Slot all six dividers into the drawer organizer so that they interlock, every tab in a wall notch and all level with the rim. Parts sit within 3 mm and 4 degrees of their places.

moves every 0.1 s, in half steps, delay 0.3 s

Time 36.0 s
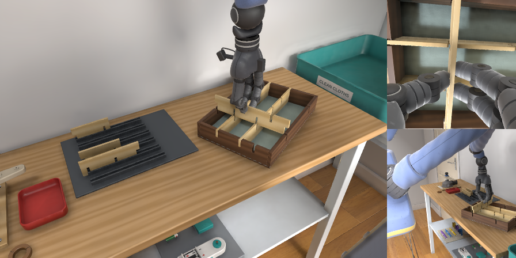C538 R532622431506600504559493580000t500488676i515511678m485511678e625489433

R500510498
R500510498
R498510498
R499510496
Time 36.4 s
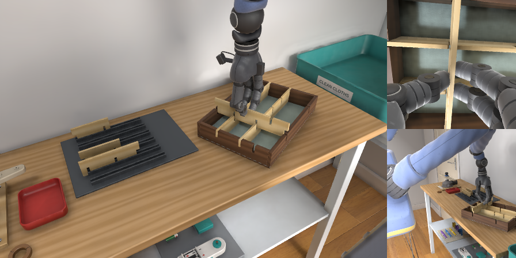C538 R532625431506600504559493580000t500489676i515511678m485511678e624490434

R499510496
R500510498t500521490m500482491
R500510498
R500510498
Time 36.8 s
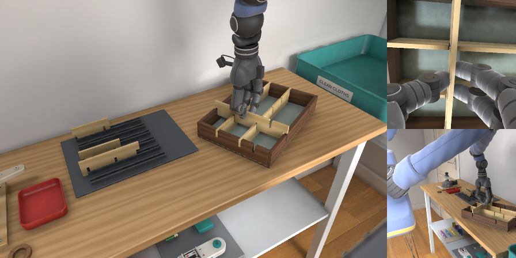C538 R532627431506600504559493580000t500489676i515511678m485511678e624491435

R498510498
R498510498
R499510496
R501510496
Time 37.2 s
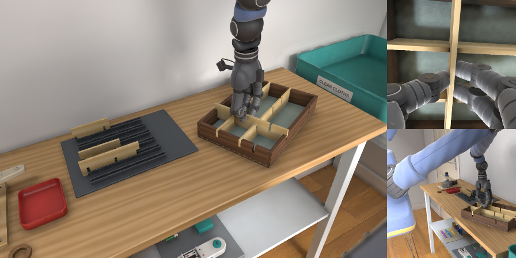C538 R532630431506600504559493580000t500488676i515511678m485511678e623493436

R501510496e499506504
R501510496e497504504
R498510498
R498508498
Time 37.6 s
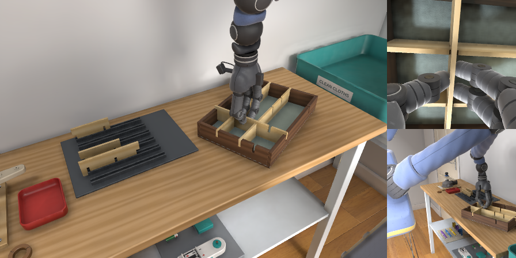C538 R532632431506600504559493580000t500488676i515511678m485511678e622495437

hold
hold
Rt500512495i500490496m500490496
R500500498t500501500i500499500m500499500
Rt500499500i500501500m500501500
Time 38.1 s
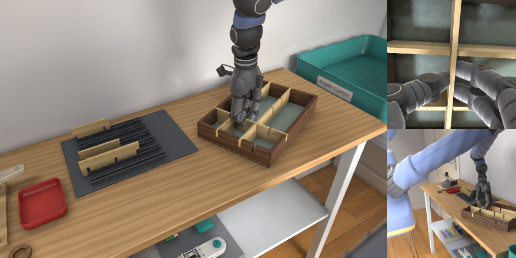C538 R532634431506600504559493580000t500488676i515511678m485511678e621495437

R500498498t500497500i500502500m500502500
R500494498t500497499i500503499m500503499
R500488498t500496500i500505500m500505500
R501474496t500496500m500504500
R497458496
R483442492500504500500
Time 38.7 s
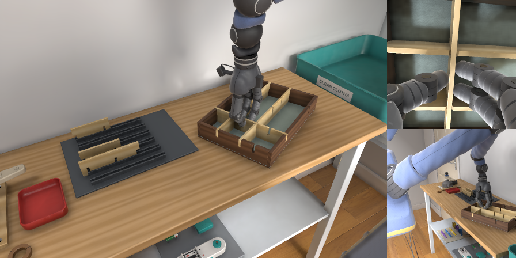C538 R532633431506600504559493580007t500485676i515514678m485514677e622495437

R464436485500512500500
R435448473500528500500e447474487
R408462466500544500500e418484493
R394478462500556500500e403500499
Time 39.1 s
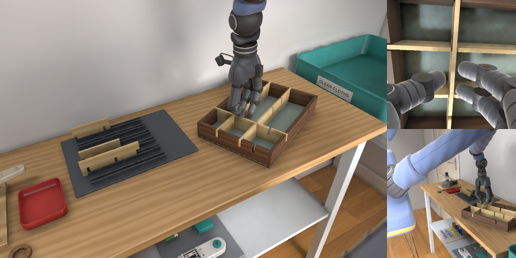C538 R530624430506600504561493579014t500481676i515517678m485517678e623491435

R392490462500560502500e405514504
R394496462500562502500e407520504
R396496462500562502500e409522500
R396498460502562502500
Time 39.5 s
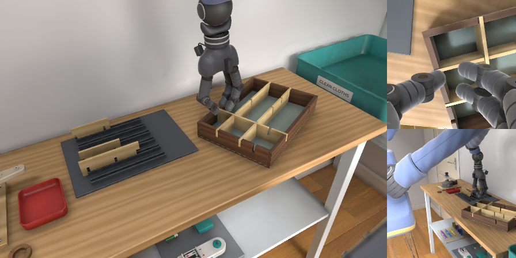C538 R510617424507600502584493554014t500481677i515517678m485517678e607487433

R394498460502562502500
R392498460501562504500
R394498460502562502500
R396498460502562502500e411530484
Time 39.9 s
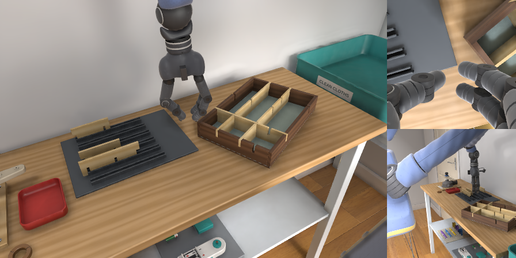C538 R488617416507600499599493510014t500481677i515517678m485517678e586491432

R394498460500562502500e410526478
R394500460502562502500e410506462
R396502460502562502500e411508458
R402504463502558502500e418526467
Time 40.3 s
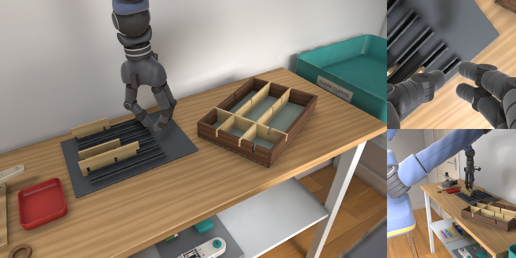C538 R465617407506600497593494465014t500481677i515517678m485517678e566497429

R411508468502552502500e426540476
R429514475502544502500e440538482
R444518479502534502500e451522477
R464518483502524502500e464508479
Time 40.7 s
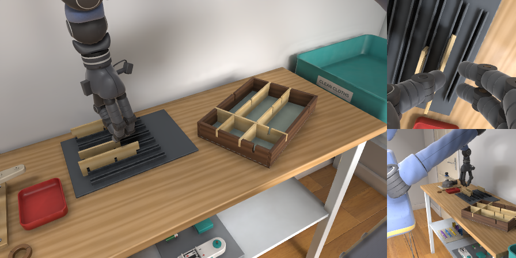C538 R443618400504600496569494428014t500481677i515517678m485517678e547500420

R479516489500514502500e479504487
R493510495500506502500e491504495
hold
hold
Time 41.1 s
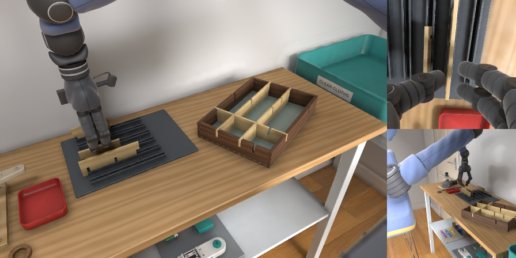C538 R433622396503600496550495414014t500481677i515517678m485517678e536504415

hold
hold
hold
R498512498
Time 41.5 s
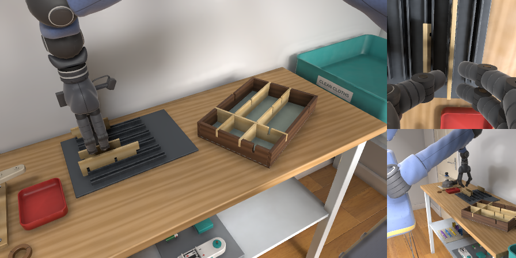C538 R432623396502600496549495413014t500481677i515517678m485517678e535504414

R498526498502502500500
R498524498
R499514496
R501518496
R501528496
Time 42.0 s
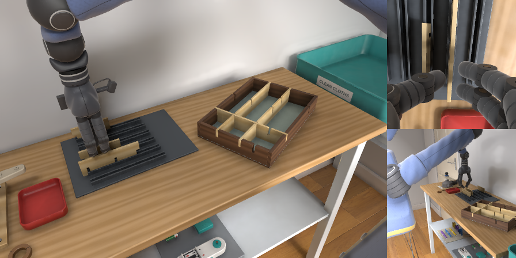C538 R432626396502600496549496413014t500481677i515517678m485517678e534506415

R500528498
R498518498
R500508498
hold
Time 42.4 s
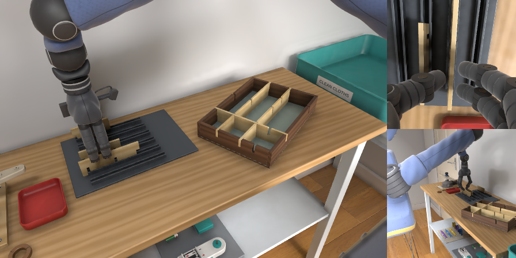C538 R432631395502600496549496413014t500481677i515517678m485517678e533509416

hold
hold
Rt500503500i500496500m500497500
Rt500505500i500495500m500496500
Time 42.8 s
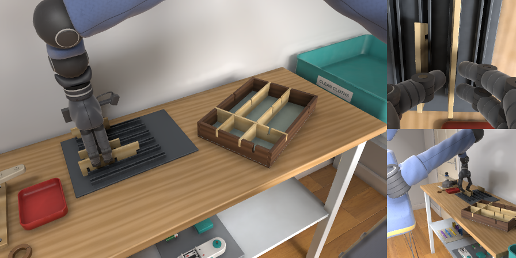C538 R432634396502600497549496413014t500481677i515517678m485517678e533510416

Ri500495500m500496500
Rt500505500i500494500m500496500
Rt500505500i500494500m500496500
Rt500499500i500499500m500495500
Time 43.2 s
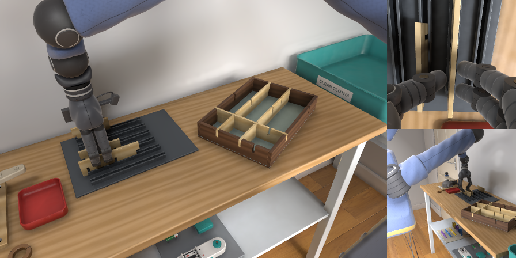C538 R432634396502600496549496413009t500483677i515515678m485515678e533510416

Rt500504498i500496498m500498499
Rt500513494i500490495m500492496
Rt500522489i500484492m500487493
Rt500523488i500482491m500484492
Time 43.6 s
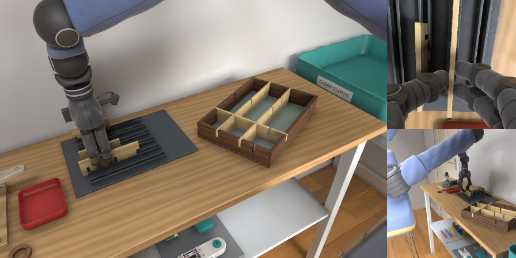C538 R432634396502600496549496413003t500486677i515512679m485512678e533510416

R499496496i500482492
R498474498
R500448498t500521489m500485493
R510422501500498500500
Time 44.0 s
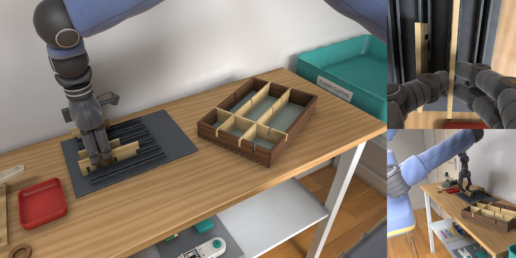C538 R432634396502600496549496413000t500488676i515510678m485511677e533510417

R523412507500494500500e529444492
R555424523500480498500
R588446540500464498500
R608472550500452500500
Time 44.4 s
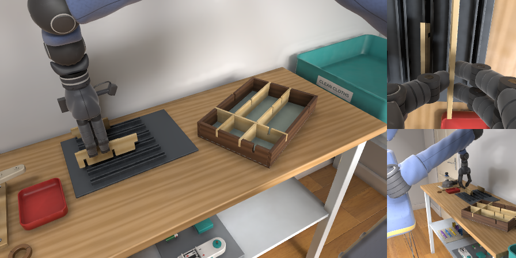C538 R432625396502600497549496413000t500488676i515510678m485511677e535505415

R614486555500446500500e599462531
R614496553500442498500e594464524
R612496551501442496500e592466520
R614498551500442498500e594472518
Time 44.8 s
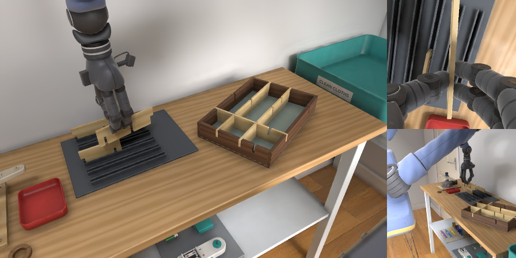C538 R449613404502600497568496427000t500488676i515510678m485511677e552493420

R616498554500442498500e597474515
R614496553500442498500e595476510
R614496553500442498500e594478508
R612498551500442498500e596480505
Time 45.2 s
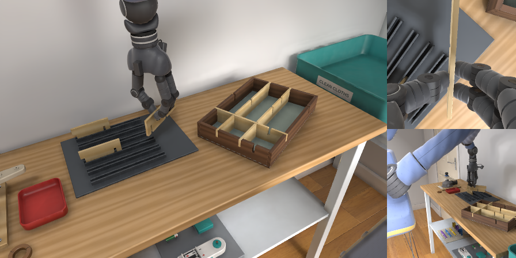C538 R474613416504600499593496462000t500488676i515510678m485511677e574485424

R612498551502442498500e595482500
R614498553502442498500e597486499
R614496553502442498500e597490497
R614498551501442496500e598492495
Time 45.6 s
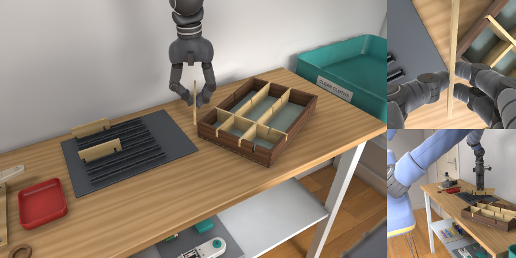C538 R498612428504600500600496505000t500488676i515510678m485511677e596479426

R609500549501444496500
R597504545502450498500e599532513
R586506539502456498500e604568534
R571512531500462498500e592584540
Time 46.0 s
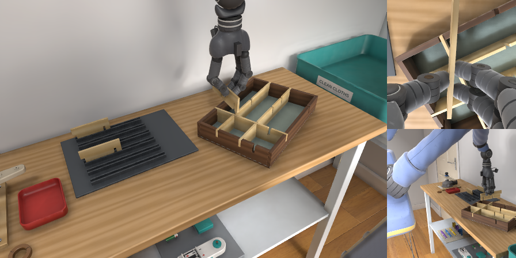C538 R523613440503600502588496546000t500488676i515510678m485511677e619476425

R555516525500470498500e565566529
R534516515502480498500e536538515
R518514504502488498500
R506508499
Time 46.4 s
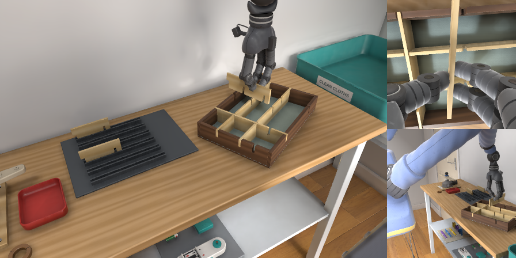C538 R542615449502600503568496573000t500488676i515510678m485511677e641487430

R502502498500498498500
hold
hold
hold
